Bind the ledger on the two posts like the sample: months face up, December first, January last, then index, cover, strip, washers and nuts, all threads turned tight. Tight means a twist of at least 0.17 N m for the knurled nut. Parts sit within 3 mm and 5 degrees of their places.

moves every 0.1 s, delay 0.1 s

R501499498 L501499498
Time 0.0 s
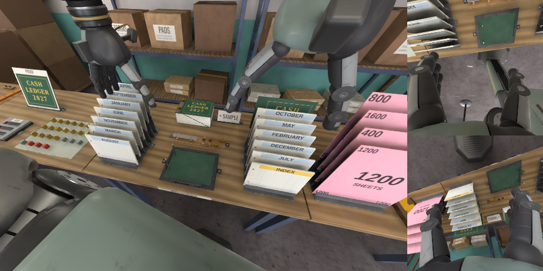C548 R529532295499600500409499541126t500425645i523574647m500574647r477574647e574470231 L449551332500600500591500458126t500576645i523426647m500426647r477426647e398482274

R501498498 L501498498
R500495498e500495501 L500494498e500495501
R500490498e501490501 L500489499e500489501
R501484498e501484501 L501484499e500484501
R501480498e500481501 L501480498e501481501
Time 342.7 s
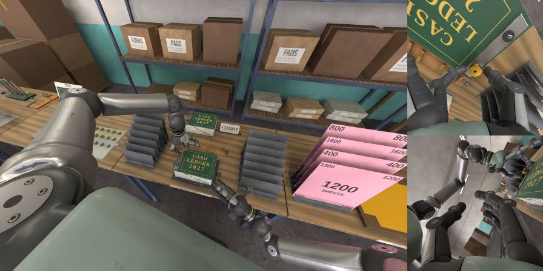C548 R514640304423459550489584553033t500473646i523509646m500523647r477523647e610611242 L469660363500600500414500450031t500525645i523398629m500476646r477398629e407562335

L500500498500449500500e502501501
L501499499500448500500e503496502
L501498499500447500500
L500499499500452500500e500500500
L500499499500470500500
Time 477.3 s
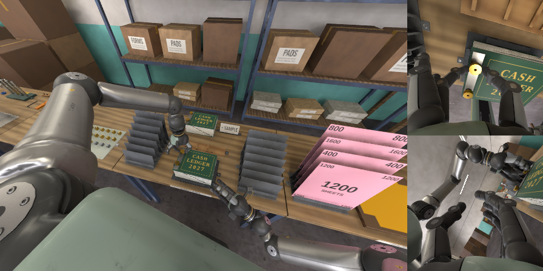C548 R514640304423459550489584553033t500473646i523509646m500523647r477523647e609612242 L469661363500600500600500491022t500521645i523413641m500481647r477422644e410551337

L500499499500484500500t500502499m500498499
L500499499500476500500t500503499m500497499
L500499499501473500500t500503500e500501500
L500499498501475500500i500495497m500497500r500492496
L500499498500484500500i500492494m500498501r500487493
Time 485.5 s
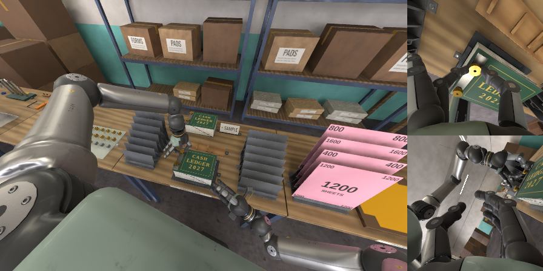C548 R514641304423459550489584553033t500473646i523509646m500523647r477523647e609612242 L468661363500600500598500518018t500518644i523403634m500483645r477404635e409552337

Li500505504r500507504
Lt500475488r500507504
Lr500507504
L499499499500502500500r500507504
L499499499500507500500r500507504
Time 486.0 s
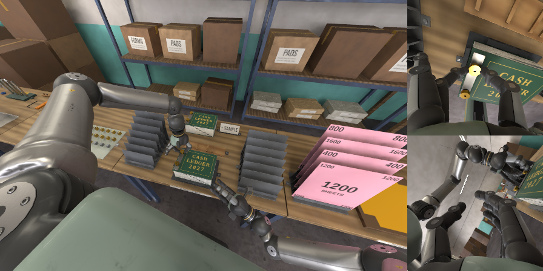C548 R514641304423459550489584553033t500473646i523509646m500523647r477523647e609612242 L469661363500600500600500499018t500518644i523411640m500483646r477414641e410552337

L499498499500511500500
L499498498500508500500i500501501r500504502
L499499499
L500499501501501500500
hold
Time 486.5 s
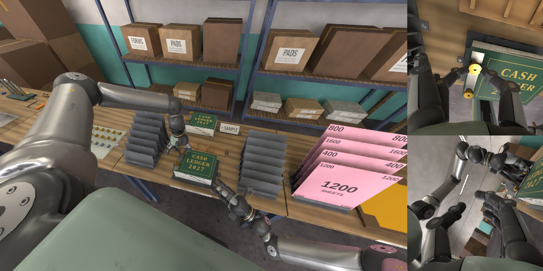C548 R514640304423459550489584553033t500473646i523509646m500523647r477523647e609612242 L468661362500600499599500488017t500518644i523411640m500483645r477421645e410551337

L500498501501501500500
L500498501501506500500
L500499501500510500500
L500498502500507500500
L500498502501503500500
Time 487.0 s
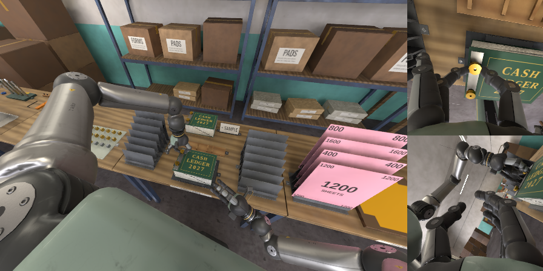C548 R514641304423459550489584553033t500473646i523509646m500523647r477523647e609612242 L468661362500600499598500479017t500518644i523413641m500483645r477421645e410551338

hold
hold
L500498502500513500500
L500498502500523499500
L501498502501517499500
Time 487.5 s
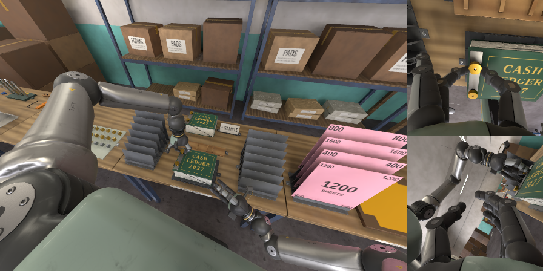C548 R514641304423459550489584553033t500473646i523509646m500523647r477523647e609612242 L468661362499600499595500470017t500518644i523413641m500483645r477421645e410551338

hold
hold
hold
L503498504501499500500t500481492m500524488r500501500
L503498504501498500500t500494498m500509497
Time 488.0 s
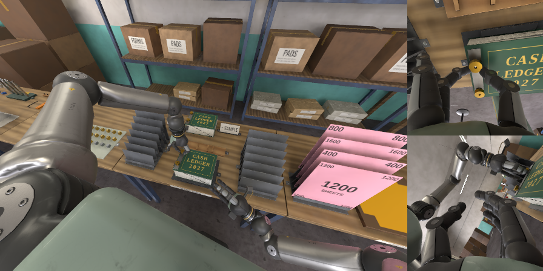C548 R514641305423459550489584553033t500473646i523509646m500523647r477523647e610612243 L468661362500600499590500456013t500517644i523413641m500486645r477421645e410551338

L503498505501497499500t500501500i500499500m500500501r500499500
L503498504501496499500m500500499r500499500
L502498503501495500500t500500499m500500499
L502499503501492500500t500500499
Re501500500 L501499501501484500500t500501499i500501501m500500499e502499501
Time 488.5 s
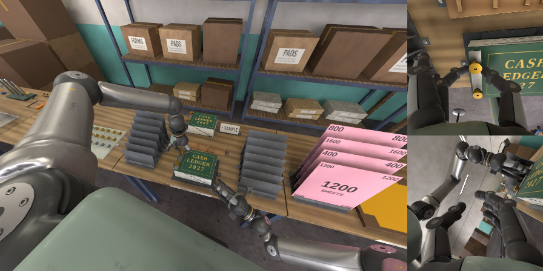C548 R514641305423459550489584553033t500473646i523509646m500523647r477523647e609612242 L468661363500600499592500462021t500520645i523413641m500482646r477421645e410551338

L500499499500475500500t500504500i500495497m500496500r500492496
L500498498500469499500t500505500i500490493m500495500r500486492
L500499498500466500500t500506500i500493495m500494501r500486492
L500499499500465500500t500503500i500495496m500497501r500488492
L501499500501468500500i500495496r500490492
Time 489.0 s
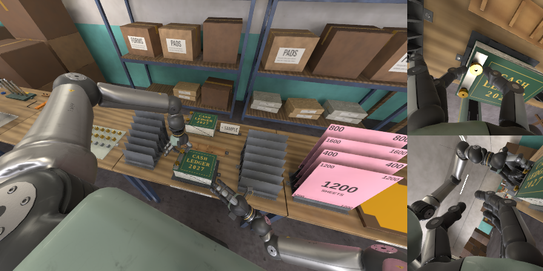C548 R514640304423459550489584553033t500473646i523509646m500523647r477523647e610611242 L468661363500600499599500513031t500526645i523405636m500476646r477408638e410552337

L500499499501480500500i500495495r500492494
L500499498500493500500t500499500i500494494r500493494
hold
Li500497498
L501499499i500495496m500502500
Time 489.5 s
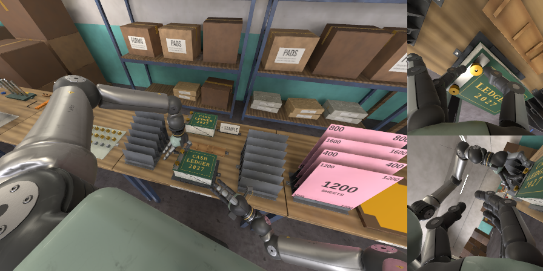C548 R514640304423459550489584553033t500473646i523509646m500523647r477523647e610611242 L468661363500600500593500537032t500526644i523402633m500476647r477398630e409553337

L501499499500502500500t500496500m500505500
L501499499500503500500
L500499499500503500500m500505500
L500499499500503500500t500496500m500505500
L500498499500503500500t500496500m500505500
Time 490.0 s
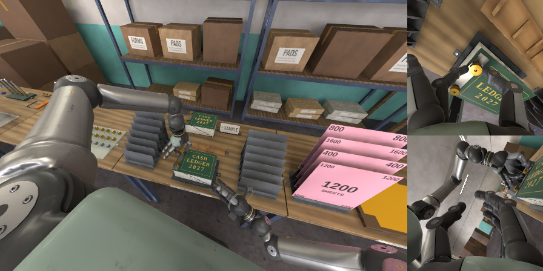C548 R514640304423459550489584553033t500473646i523509646m500523647r477523647e610611242 L468661363500600499594500534024t500522645i523399630m500481647r477398629e409553337

L501498499500503500500t500501500m500501500
L501499499501503500500t500492497i500501500m500514494r500502502
L501499499501506500500t500482493i500503503m500528486r500506505
L501499499500519500500t500475488i500506505m500537478e504496502
L501498499500530500500t500476489i500507505m500536479r500506505
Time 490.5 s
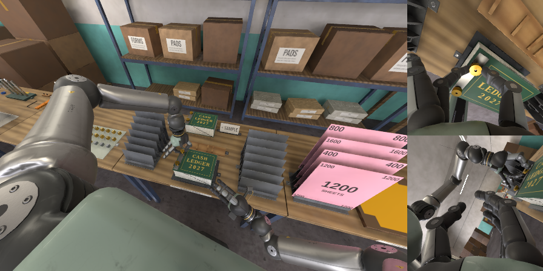C548 R514640304423459550489584553033t500473646i523509646m500523647r477523647e610611242 L469661363500600500597500524019t500520644i523402633m500484646r477401632e409553337

L501498499500523500500t500479490i500507505m500533482r500506505
Lt500483493i500507505m500528487r500506505
Lt500480492i500507504m500531484r500507505
Lt500478490i500507504m500535481
L501498499500502500500t500477489m500536479
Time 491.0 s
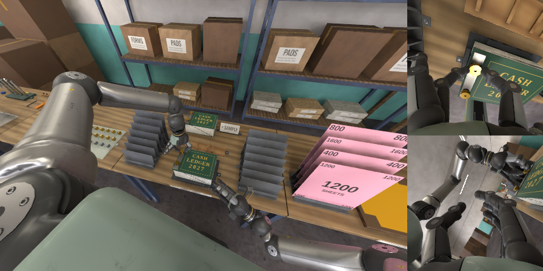C548 R514640304423459550489584553033t500473646i523509646m500523647r477523647e610611242 L469660363500600500600500499018t500519644i523412640m500484646r477409639e410551337

L501498499500507500500i500506503r500503502
L501498498500511500500i500506503r500503502
L501498498501508500500
Li500504502r500501500
hold
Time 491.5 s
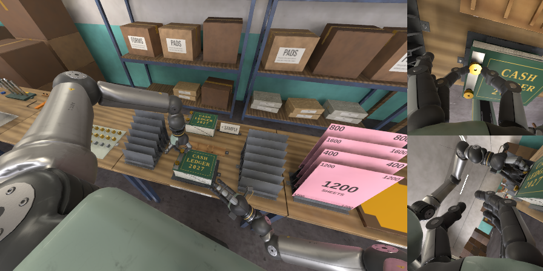C548 R514640304423459550489584553033t500473646i523509646m500523647r477523647e610611242 L469660362500600500599500488017t500519644i523420644m500484646r477414642e410551337

hold
L501498501500506500500r500503502
L501498501500511500500i500501500r500505503
hold
L501498501501502499500r500502501
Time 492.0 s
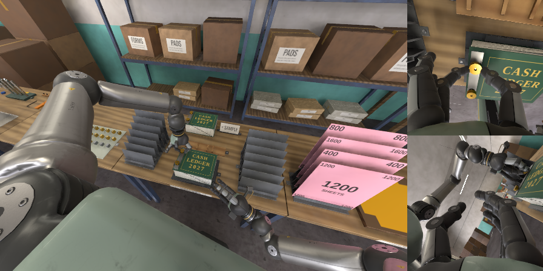C548 R514640304423459550489584553033t500473646i523509646m500523647r477523647e610611242 L469660362499600499598500478017t500519643i523422645m500484646r477417643e410550338

hold
hold
L501498502500513500500
L501498502500523500500e505494502
L502498502501518500500
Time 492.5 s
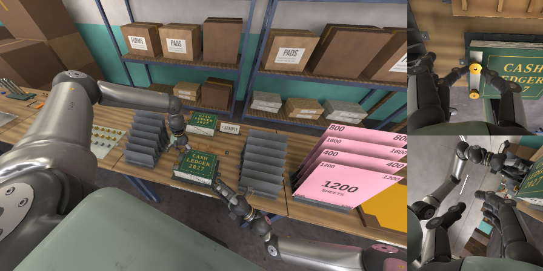C548 R514640305423459550489584553033t500473646i523509646m500523647r477523647e610611243 L468660362500600499594500465017t500519643i523422645m500484646r477418644e410550338

hold
hold
hold
L504498504501499499500t500484494m500527487r500501500
L504498504501497499500t500494498m500510496r500501500
L504498504501496499500t500501500m500501500r500499500
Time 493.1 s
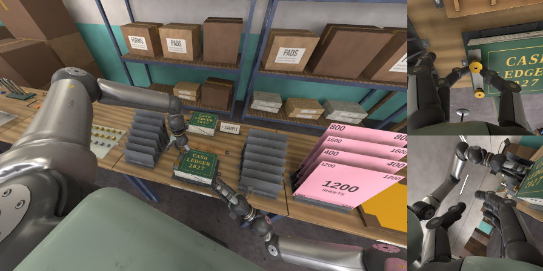C548 R514639305423459550489584553033t500473646i523509646m500523647r477523647e611611243 L468660362499600499590500456014t500517643i523422645m500486645r477418644e411548338

L503498504501496500500m500500499r500499500
L503498504501495500500t500501500m500501500
L502498502501492500500m500501499
L500499499500484500500t500502500m500501499
L499499498500476500500t500503500m500500499
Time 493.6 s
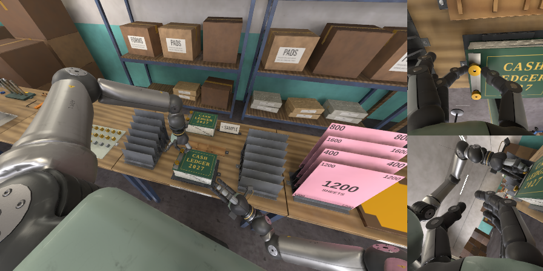C548 R514639304423459550489584553033t500473646i523509646m500523647r477523647e610611242 L469659363500600500594500465022t500520644i523422645m500481646r477418644e411548338

L499499498500471500500t500504499
L500499498500467500500m500500499
L501499498500467500500t500501500
L501499498500469500500t500499500
L500499499501480500500t500498500
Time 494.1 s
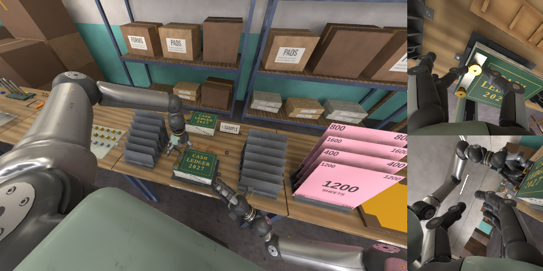C548 R514639304423459550489584553033t500473646i523509646m500523647r477523647e610611242 L469659363500600499598500518026t500524643i523422645m500480645r477418644e410551337

hold
Lm500501500
hold
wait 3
L500500498e503497502
hold
